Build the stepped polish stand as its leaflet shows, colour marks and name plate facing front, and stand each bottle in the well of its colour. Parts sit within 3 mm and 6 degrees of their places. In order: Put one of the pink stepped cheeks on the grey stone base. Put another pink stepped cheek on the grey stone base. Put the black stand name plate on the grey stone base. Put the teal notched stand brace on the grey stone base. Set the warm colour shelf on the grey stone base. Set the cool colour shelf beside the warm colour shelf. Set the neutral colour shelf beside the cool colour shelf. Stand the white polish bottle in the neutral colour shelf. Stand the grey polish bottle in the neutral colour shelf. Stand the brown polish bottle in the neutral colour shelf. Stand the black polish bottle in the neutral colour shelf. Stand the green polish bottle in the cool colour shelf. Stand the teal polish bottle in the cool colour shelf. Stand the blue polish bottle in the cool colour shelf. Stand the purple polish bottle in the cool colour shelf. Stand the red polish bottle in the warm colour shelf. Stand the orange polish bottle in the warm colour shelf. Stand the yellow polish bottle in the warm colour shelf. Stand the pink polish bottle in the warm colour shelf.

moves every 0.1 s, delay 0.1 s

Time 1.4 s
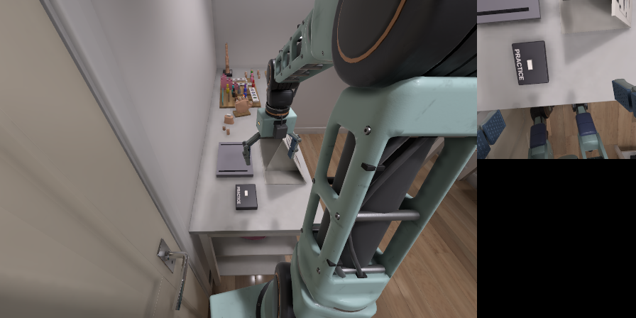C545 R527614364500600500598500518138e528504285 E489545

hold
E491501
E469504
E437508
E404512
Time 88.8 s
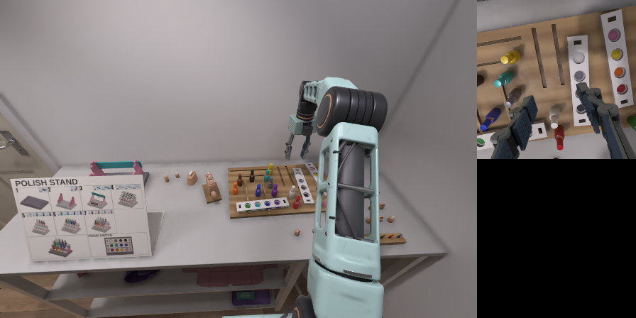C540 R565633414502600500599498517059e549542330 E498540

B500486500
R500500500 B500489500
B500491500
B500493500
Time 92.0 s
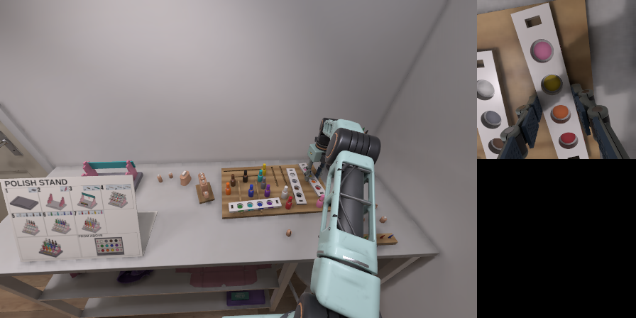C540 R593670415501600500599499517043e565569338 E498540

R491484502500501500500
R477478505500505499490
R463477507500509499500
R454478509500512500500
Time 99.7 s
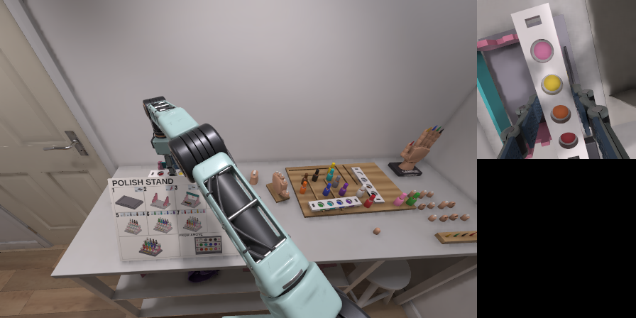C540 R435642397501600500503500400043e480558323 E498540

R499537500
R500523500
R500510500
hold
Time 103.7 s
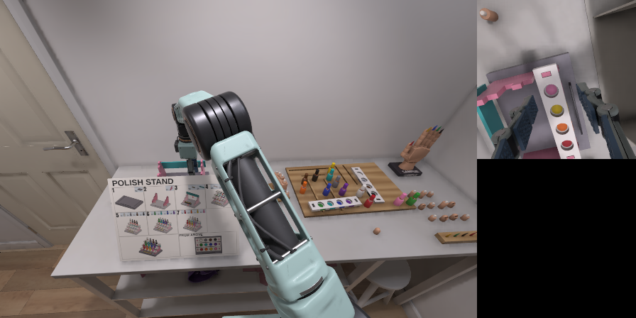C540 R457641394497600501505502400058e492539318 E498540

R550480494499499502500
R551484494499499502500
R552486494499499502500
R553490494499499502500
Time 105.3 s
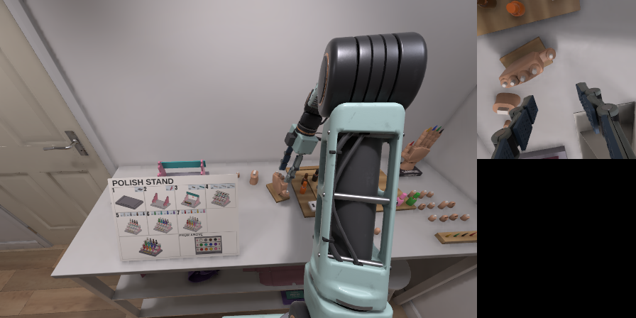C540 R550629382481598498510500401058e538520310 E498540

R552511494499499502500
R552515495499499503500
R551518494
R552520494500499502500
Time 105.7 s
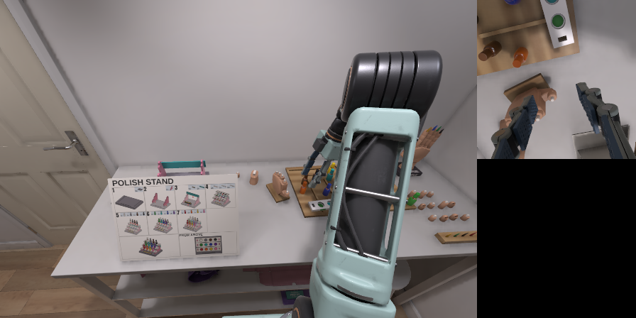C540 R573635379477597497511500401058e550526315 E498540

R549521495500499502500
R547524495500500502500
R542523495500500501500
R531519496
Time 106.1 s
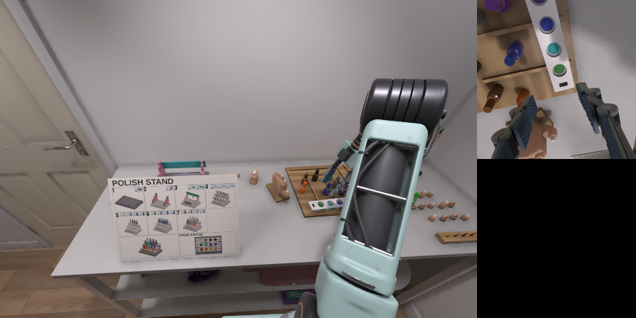C540 R595644376474596496512499401058e563536319 E498540

R518514498
R507508500
R502503500
hold
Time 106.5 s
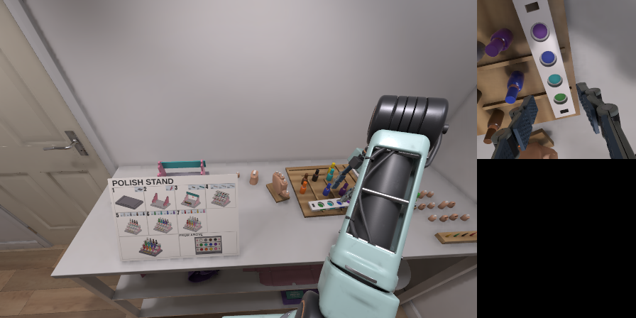C540 R604650375473596496513499401058e570542322 E498540

hold
hold
hold
R500506500
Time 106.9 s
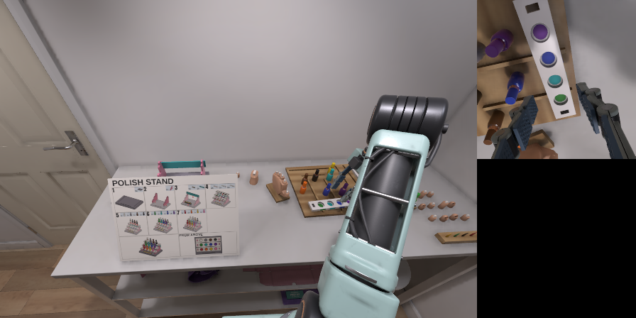C540 R604651375474596496513499401058e569542321 E498540

R500513500
R500519501
R500521501
R499518500
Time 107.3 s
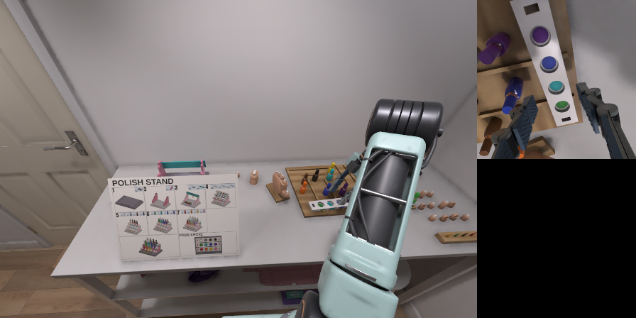C540 R604657375474596496513499401058e570544323 E498540

R500512500
R500506500
hold
hold
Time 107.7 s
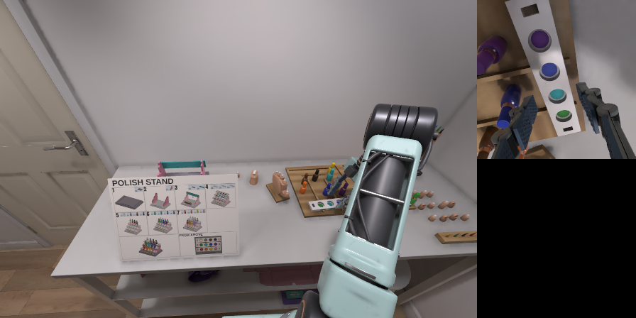C540 R604661375474596496513499401058e571547324 E498540

hold
R499506500
R499511500
R500513500
R500510500500501500478
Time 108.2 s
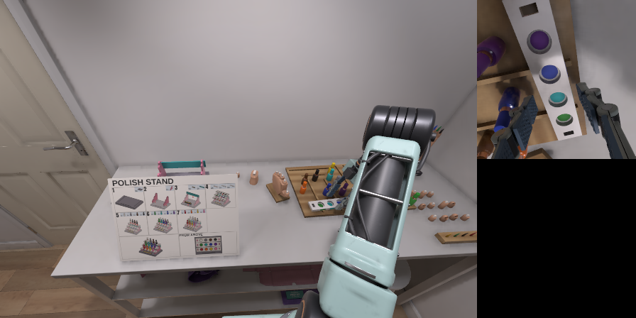C540 R604664375474596496513499401058e572548325 E498540

R500506500
R500503500
hold
hold
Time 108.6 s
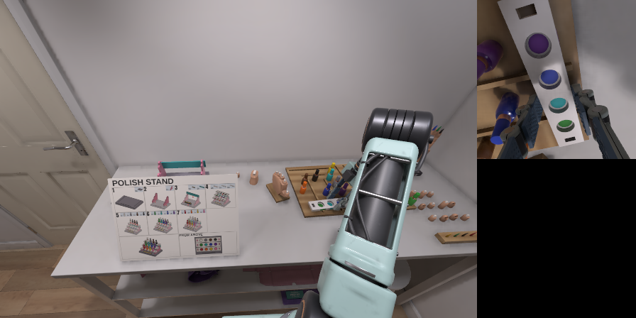C540 R604667375474596496512499401043e572550326 E498540

hold
hold
R500490500501500500490
R500478500
R500462500500500500500
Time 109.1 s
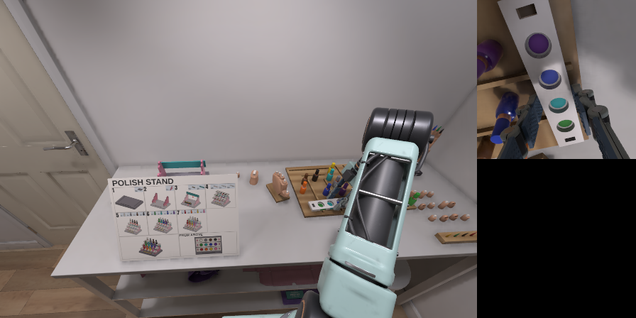C541 R604665375474596496512499401043e572549325 E498540

R499452500
R494448501
R487448501
R476455503
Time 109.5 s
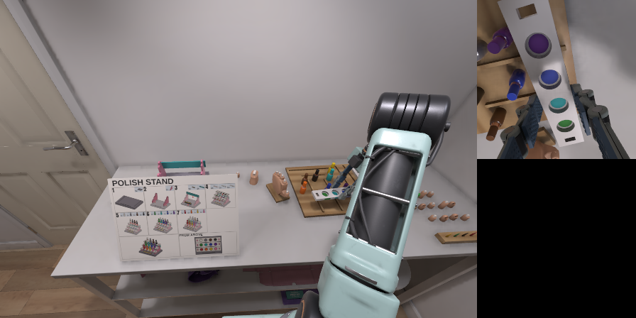C540 R603646375474596497512500401043e568539320 E498540

R466463506
R456475508
R449484509
R446492509500501500500
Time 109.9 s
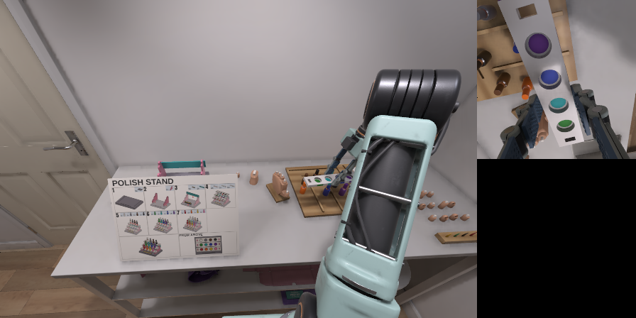C540 R589630378474596497512500401043e558529315 E498540

R447496509
R446497509
R445498510500501501500
R445499510
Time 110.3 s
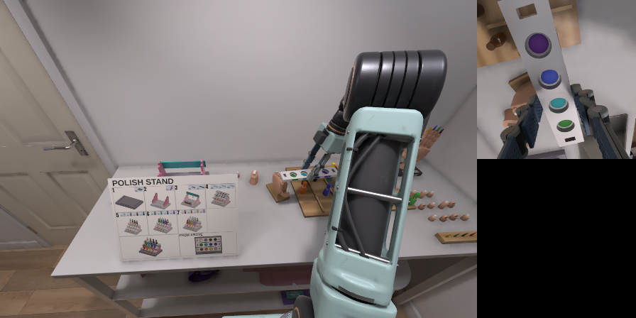C540 R566627382474597497511500401043e547524313 E498540

R446500509
R446500509500501500500
R445500509
R446500509
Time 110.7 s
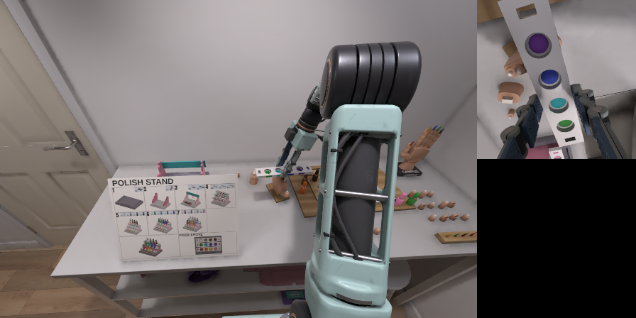C540 R542627387474596498509500400043e538522313 E498540

R446501510
R446501509500501501500
R446501509
R447501509501501500500
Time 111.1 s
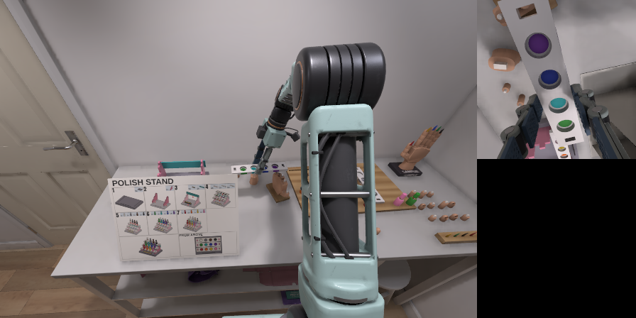C540 R518628391474596498508500400043e529523314 E498540

R446502510
R446502509
R447502509500501501500
R446502509
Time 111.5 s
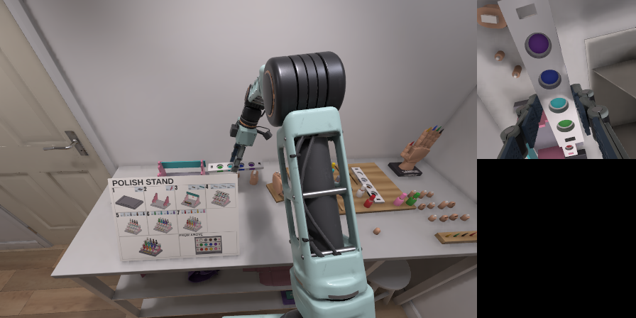C540 R495629396474597498507500400043e519526317 E498540

R446503509
R446503509501501500500
R447503509
R446504510501501501500
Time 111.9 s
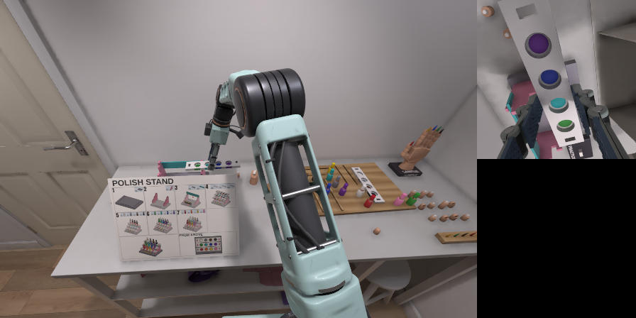C540 R471630400474596499506500400043e509533321 E498540

R446506510500501501500
R448509510500501501500
R449514509
R458522508501501501500
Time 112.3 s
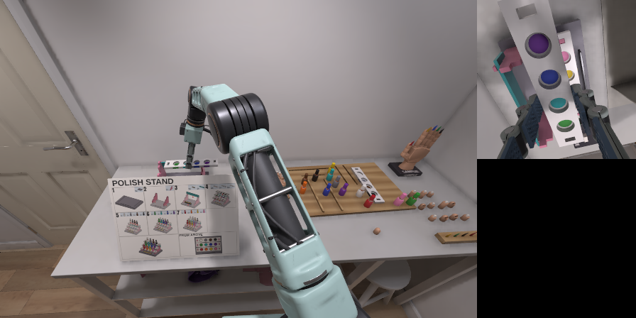C540 R447633405474596499505500400043e497546326 E498540

R468529506
R483528504
R494522502
R500510501
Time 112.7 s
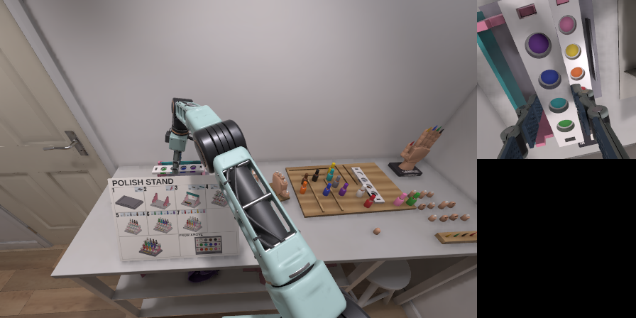C540 R433644408474596499504501400043e490560330 E498540

R501503500
hold
hold
R501501501
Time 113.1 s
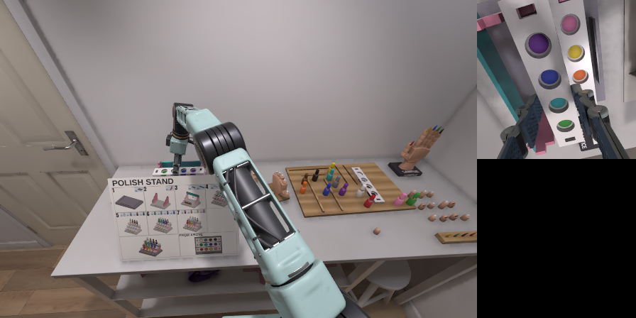C540 R433647408473596500504501400043e490561331 E498540

R500502502501501500500
R500504502
R500504500
R500504500
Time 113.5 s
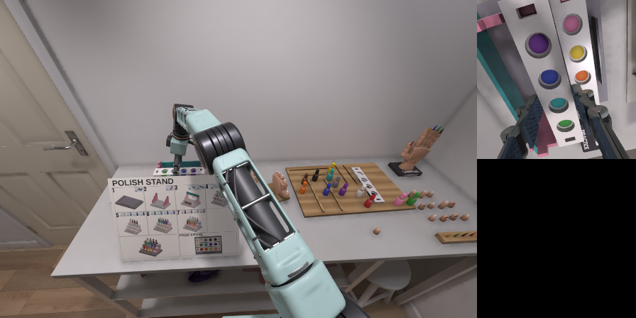C540 R433648409473596501503502400043e489561331 E498540

R500502500
R500502500
R500502500
R500502500
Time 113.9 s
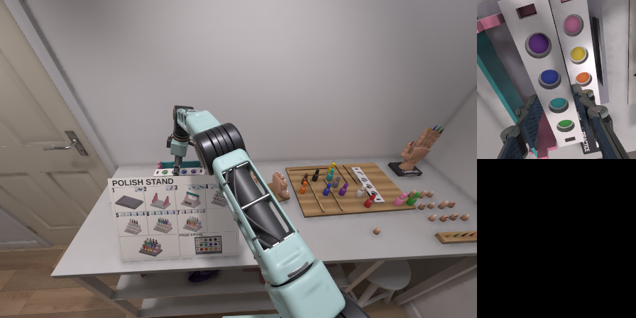C540 R433649409473596501503502400043e489562331 E498540

R500503500
R500504500
R500504500
R500503500
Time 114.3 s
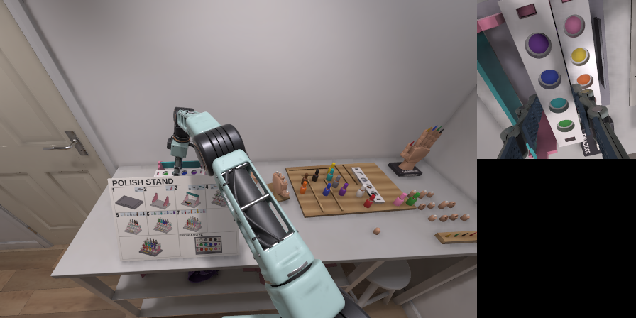C540 R433651409473596501503502400043e489563331 E498540

R501503500
R501503500
R500502500
hold
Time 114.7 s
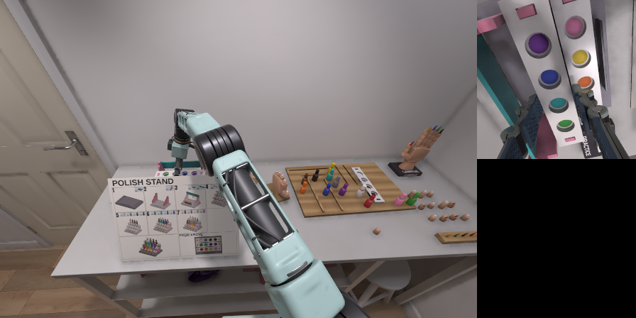C540 R433652409473596501503502400043e489563331 E498540

hold
R500501500500500500510
hold
hold
hold
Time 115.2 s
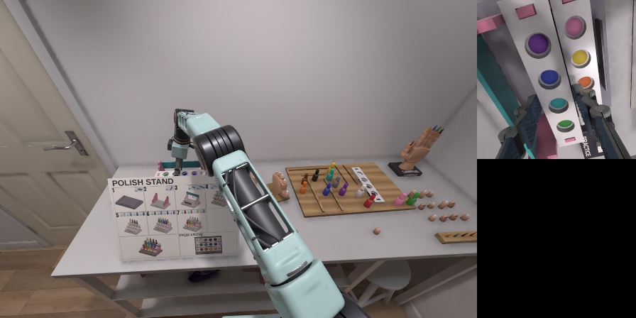C540 R433653409473596501503502400052e489563331 E498540

hold
hold
R502491500
R507482499
R522476498500498499500
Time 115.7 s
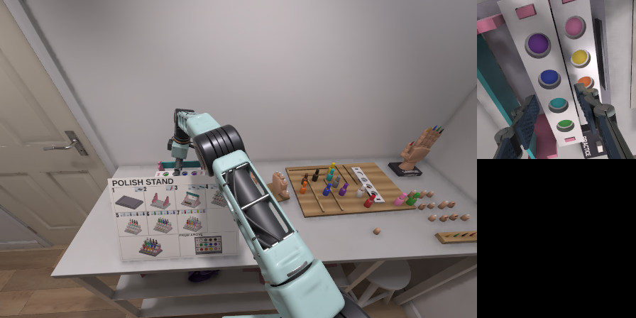C540 R433651408473596501503502400053e489563331 E498540

R536476497500495498505
R545477497500493498500
R550479496500491497500
R551482496500490496500
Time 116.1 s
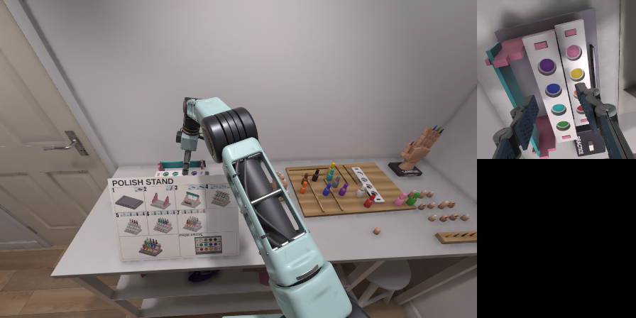C540 R447641407475597500509502400058e496550329 E498540

R551483497500489496500
R552485497500489495500
R554487497501489495500
R554491496501488496500
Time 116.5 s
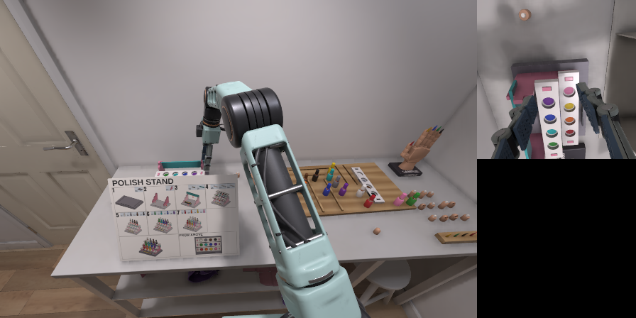C540 R469633405480598497525502403058e506541326 E498540

R554493496501488496500
R554496497501489495500
R554497497501489495500
R554499496501488496500
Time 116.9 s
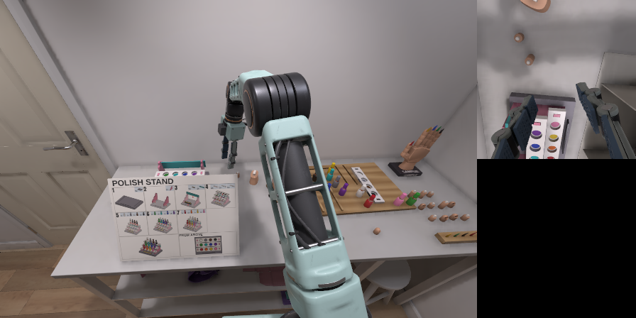C540 R493630404487599496542502409058e515534323 E498540

R555499497502488496500
R555501497502489496500
R554501497502489496500
R554502496502489496500
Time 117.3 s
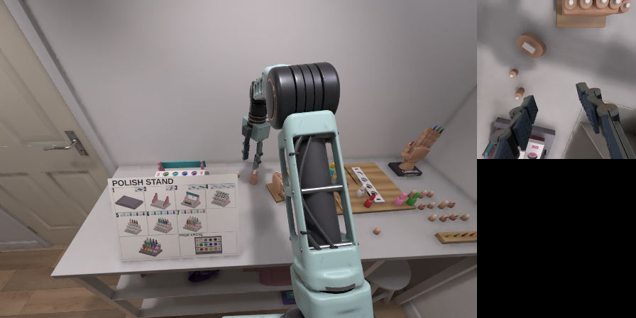C540 R517630402493600497557501418058e523530321 E498540

R555502497503488496500
R555503497503488497500
R555504497503489497500
R554504497503489497500
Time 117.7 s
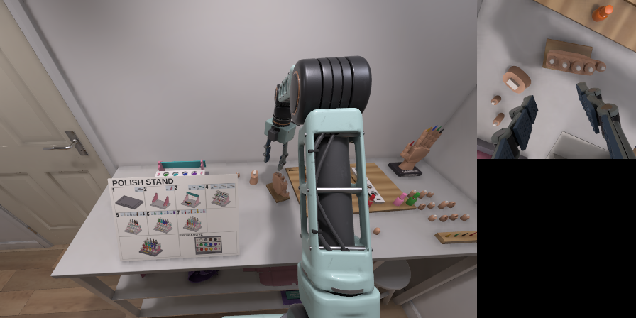C540 R542631400499600500571501429058e532527319 E498540

R554505496503489497500
R555506497504489497500
R555506497504488497500
R553506497503488497500
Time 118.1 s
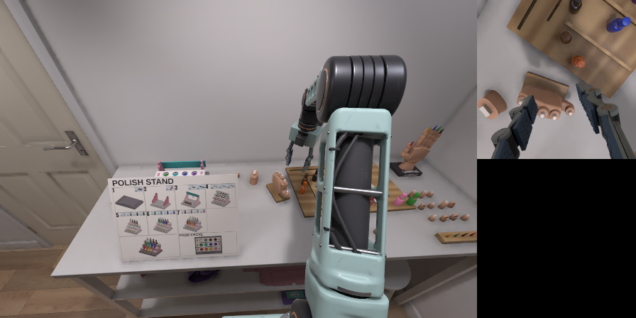C540 R565633398502600505582501442058e542526317 E498540

R553507497503489497500
R554508497504489498500
R554508497504489498500
R554508497505489498500
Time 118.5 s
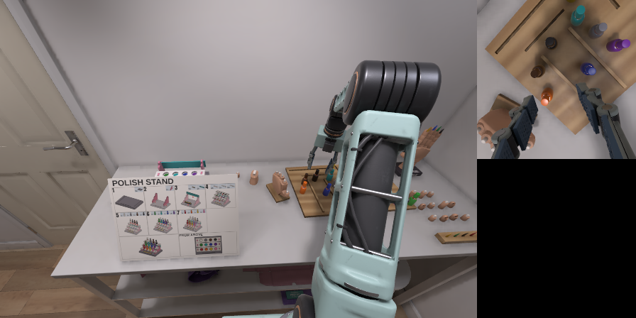C540 R589636396504599510591500458058e553528316 E498540

R553508497505489498500
R555509496504489498500
R554509497504489499500
R554509497505489499500
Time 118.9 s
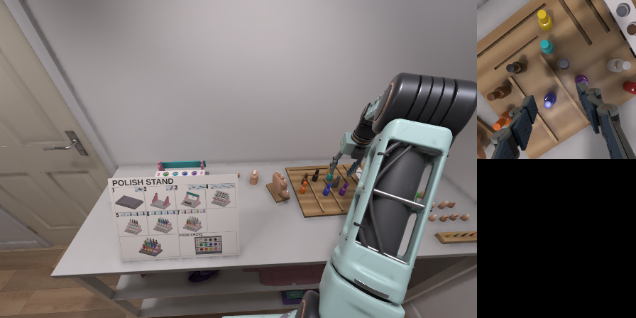C540 R612640394505598517597500474058e567533315 E498540

R554509497505489499500
R554509497505489499500
R553509497504490499500
R551509496504492499500
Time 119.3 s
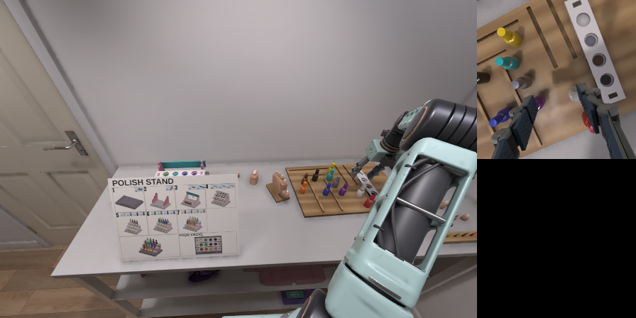C540 R636644392502597524600500491058e583543313 E498540

R546509497503494499500
R533509498502497500500
R519509499
R508505500
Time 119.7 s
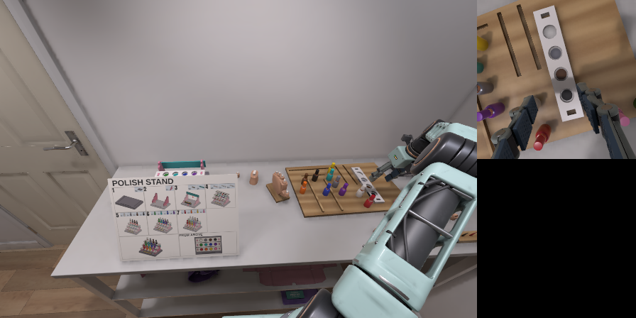C540 R655648390499596527600500501058e595558312 E498540

R502501500500500499500
hold
hold
R499508500
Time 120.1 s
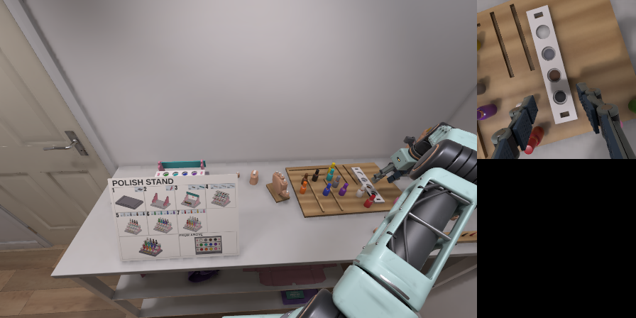C540 R657649390500596527600500501058e596561312 E498540

R499517500
R499527500
R500529500
R500525500499499499500
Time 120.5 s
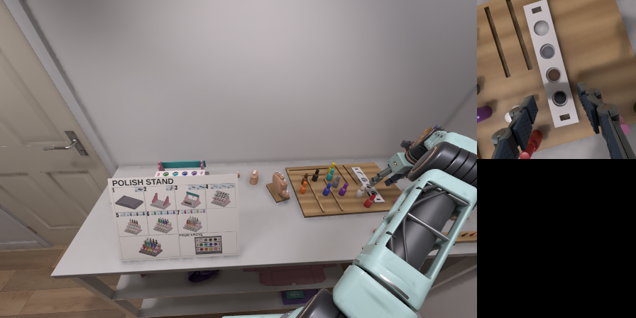C540 R657656390500596527600500501058e597563312 E498540

R500517500
R500508500500500500500
R500503499
hold
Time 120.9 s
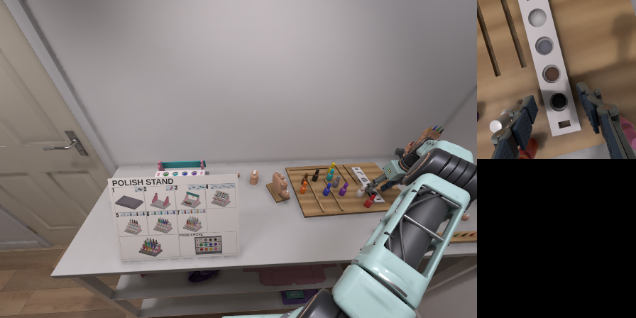C540 R657664390500596526600499502058e598567313 E498540

hold
R500505501
R500511500
R500513500
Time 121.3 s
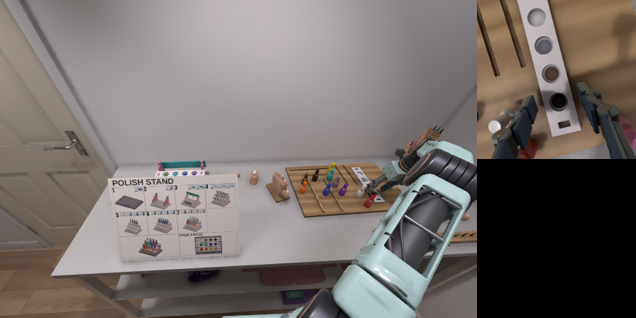C540 R657665390500596527600499501058e598568314 E498540

R500510500500500500478
R500507500
hold
hold
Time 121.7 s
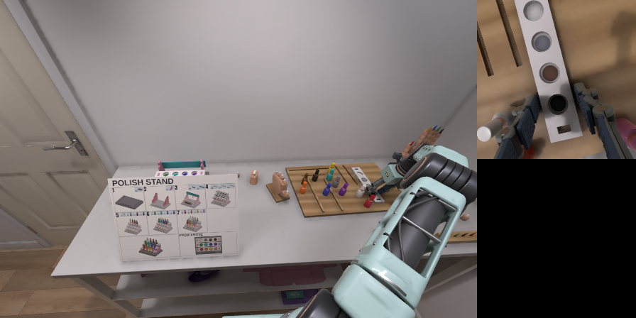C540 R657669390500596527600500502046e598571314 E498540

R500500500
hold
hold
R500489500500500500490
R500477500
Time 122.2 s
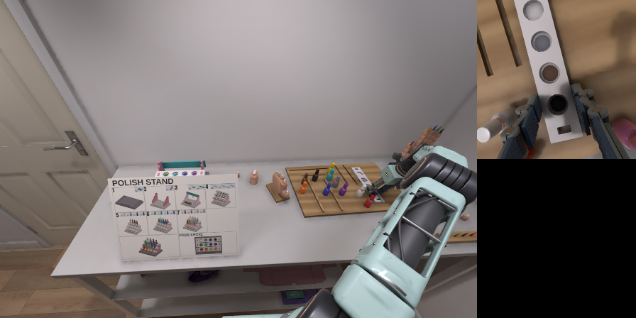C540 R657669390500596527600500502043e598571314 E498540

R499464500
R496457501
R485457503500497500500
R473463505500494500500
